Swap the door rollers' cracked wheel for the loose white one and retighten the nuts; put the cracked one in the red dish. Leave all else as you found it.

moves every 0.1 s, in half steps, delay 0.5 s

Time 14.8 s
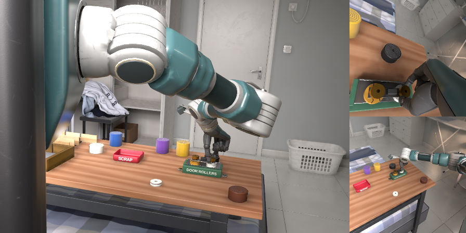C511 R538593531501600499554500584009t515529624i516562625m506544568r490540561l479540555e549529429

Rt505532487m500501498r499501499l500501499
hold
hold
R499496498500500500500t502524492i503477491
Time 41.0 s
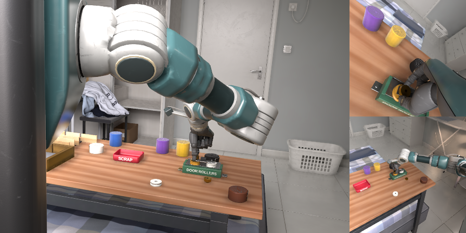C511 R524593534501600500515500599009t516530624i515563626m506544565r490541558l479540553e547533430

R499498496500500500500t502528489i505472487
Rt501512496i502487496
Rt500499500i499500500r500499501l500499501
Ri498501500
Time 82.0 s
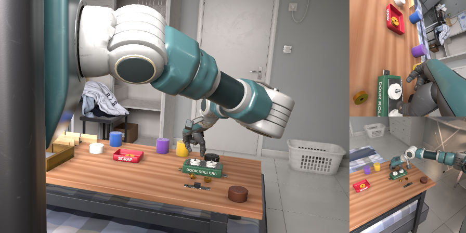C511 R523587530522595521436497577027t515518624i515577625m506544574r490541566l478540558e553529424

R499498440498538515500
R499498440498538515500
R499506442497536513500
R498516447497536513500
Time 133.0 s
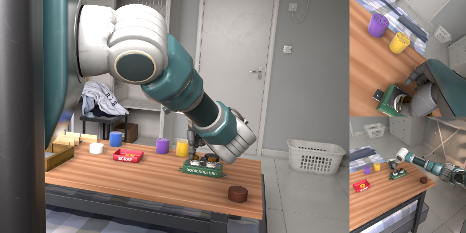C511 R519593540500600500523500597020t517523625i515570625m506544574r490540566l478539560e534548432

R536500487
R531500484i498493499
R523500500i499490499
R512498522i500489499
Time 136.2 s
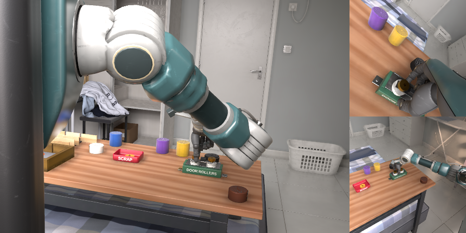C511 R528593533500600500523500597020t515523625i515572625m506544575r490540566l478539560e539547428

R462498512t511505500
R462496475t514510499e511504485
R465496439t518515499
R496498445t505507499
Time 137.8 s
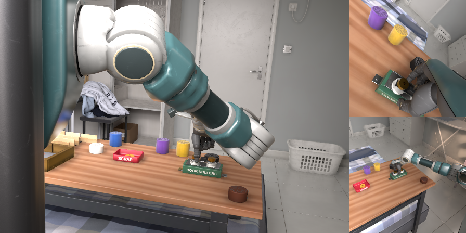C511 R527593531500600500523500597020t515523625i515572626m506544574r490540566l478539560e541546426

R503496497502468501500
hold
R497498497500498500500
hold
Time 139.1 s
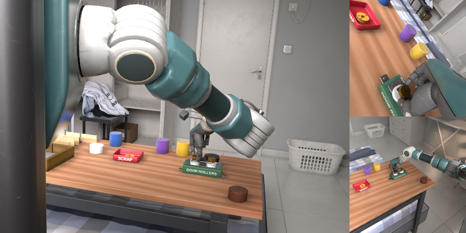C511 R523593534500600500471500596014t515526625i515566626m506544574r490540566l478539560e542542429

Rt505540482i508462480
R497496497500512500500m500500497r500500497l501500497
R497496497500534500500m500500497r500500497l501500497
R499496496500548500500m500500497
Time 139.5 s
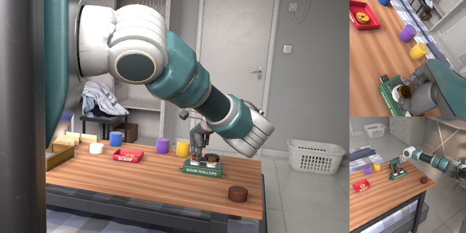C511 R523593534500600500471500596011t515528624i515564626m506544574r490540566l479539560e542542430

R499496498500554500500m500500497r500500497l500500498
R499496498500554500500t509538482m500500497l500500498
R501496498500556500500
R501496498500556500500t515538481m500500497r500501498l500501498
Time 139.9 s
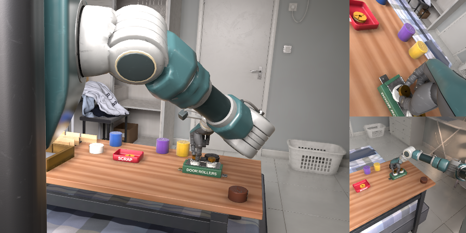C511 R523593534500600500481500598009t513529624i516563625m507544570r490540562l479539556e542542429

R501496496499556498500
R497496497499542498500
R497496497500522500500t516537482m500501498r500501498l500501499
hold
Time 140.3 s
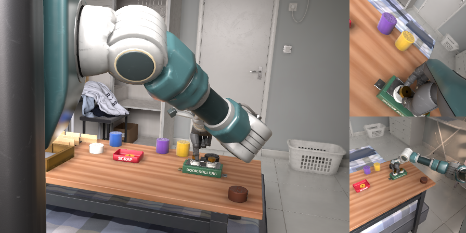C511 R523593535499600500519500598008t507530623i517562625m507544567r490540559l479539553e540545429

Rt518537482i507465481m500501498l500501499
Rr499502499l500501499
R497496497499510498500t519538481
R497496497500526500500
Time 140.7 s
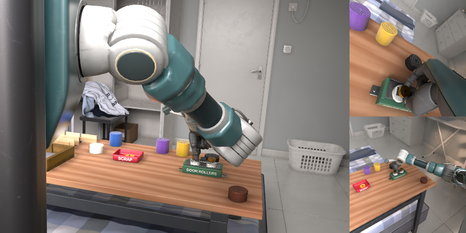C511 R524593534500600500547500588007t507531623i517561625m507544565r490541558l479540552e536548431

R495496497500536500500
R495496497500540500500
R495496497500534500500
Rt519538481i507466482
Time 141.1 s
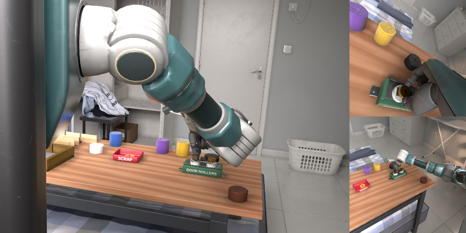C511 R524593534500600500549500587008t509531623i516561625m507545563r490542556l478542551e535548431

R496496499498506501500
hold
hold
R498498499500500500500 B500500500
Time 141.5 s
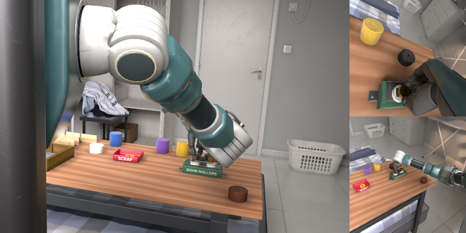C511 R524593534500600501569499572008t509531623i516561625m507545563r490543556l478542551e530550434

Ri507469484
hold
hold
R499498498500500500500
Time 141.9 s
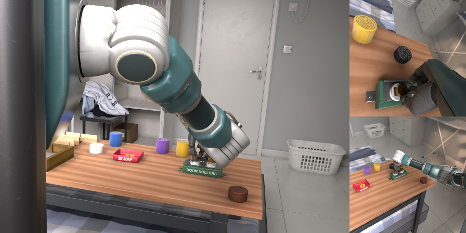C511 R525593533501600499571500570006t513531623i516559624m507545562r490543556l478542551e530550435

hold
hold
hold
R499498498500500500500
Rt515538480
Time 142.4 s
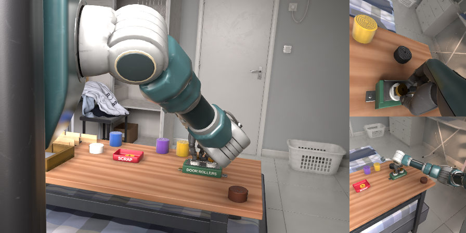C511 R525593533501600499571500571006t514531623i516559624m507545562r490543556l478542551e530550434

hold
hold
Rt513531486i505475488
Rt505513497i501490497
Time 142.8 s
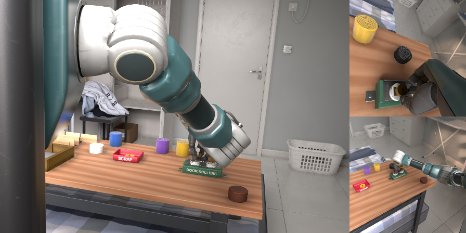C511 R525593533501600499570500571006t514531623i516559624m507545562r490543556l478542551e531550434

Rt500499500i500501500
Rt500499500i500501500
Rt500499499i500502500
Rt501499499i500502500
Rt501496499i500506500m500500501r500500501l500500501
Rt501490500i499514500m500498504r500498504l500499504
Rt501489501i499518500m500499506r500499503l501497504
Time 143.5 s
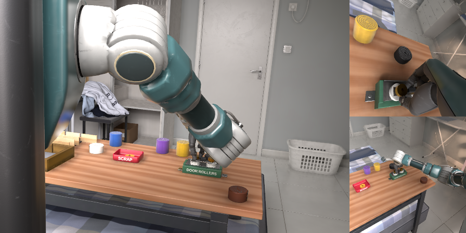C511 R525593533501600499570500571010t514528624i516561625m507545562r490543556l478542551e531550434

Rt500493501i499510501m500500506r500498506l500499504
Rt500498501i499502501m500500506r500499505l500500502
Ri500498500m499500505r500500504l500500502
R496496499i500498500m499499504r500500502l501500502
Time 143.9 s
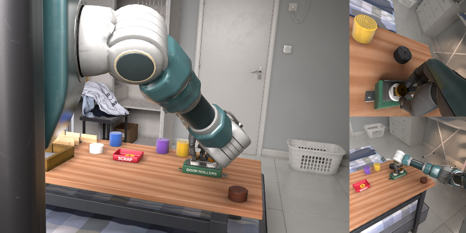C511 R526593533501600499570500571017t515524623i516567625m507545564r490542557l478542552e531550434

R492476502502500499500r500500502
R486450504504500499500m500500502l501500502
R487424499509494496500r500500502
R491408490514486490500
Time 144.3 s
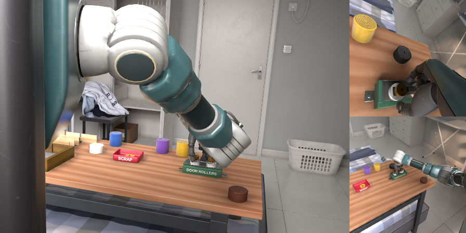C511 R526593533501600499570500571028t515517624i515576625m507544571r490540563l478540556e531550434

R495404474517482487500l500500501
R498406459517482487500l500499501
R498426438517482487500e562478444
R499448418517482487500e571474425
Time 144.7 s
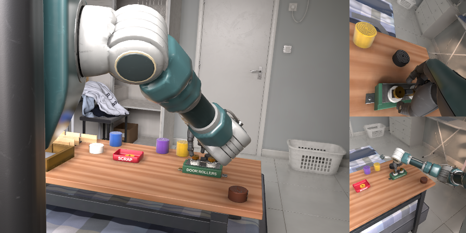C511 R524584534502600502569497572027t515518625i515576625m506544574r490540565l479540558e532548435

R498474407515482488500e572472411
R498492407513484488500e565466409
R497500424512486491500
R496500445509490494500
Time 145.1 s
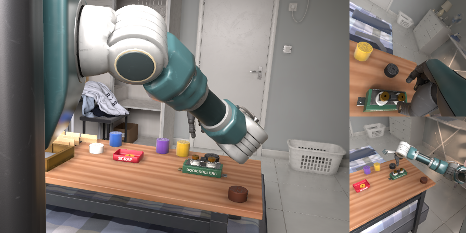C511 R524566527510598516559481579027t515518625i515576625m506544574r490540566l478539559e542544426

R496500470503494497500
hold
hold
hold
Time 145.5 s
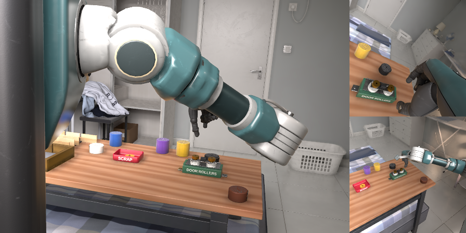C511 R525562509516595528547468582027t515518625i515576625m506544574r490540566l478539559e556537409

hold
hold
hold
hold
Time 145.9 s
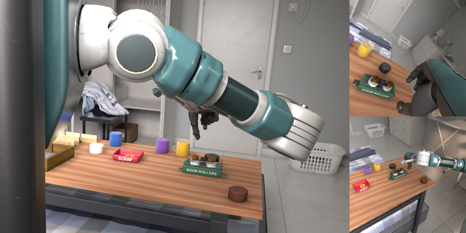C511 R524563506516594530545466583027t515518625i515576625m506544574r490540566l478539559e558535405

hold
hold
hold
hold
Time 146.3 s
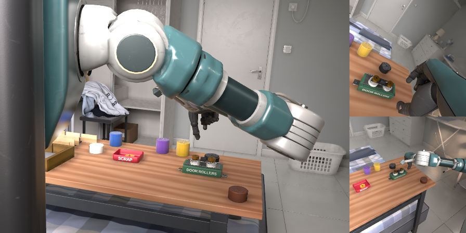C511 R524563505516594530545466583027t515518625i515576625m506544574r490540566l478539559e558535405

hold
hold
hold
hold
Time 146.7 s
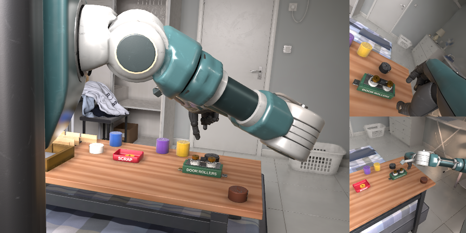C511 R525563505516594530545466583027t515518625i515576625m506544574r490540566l478539559e558535405

done
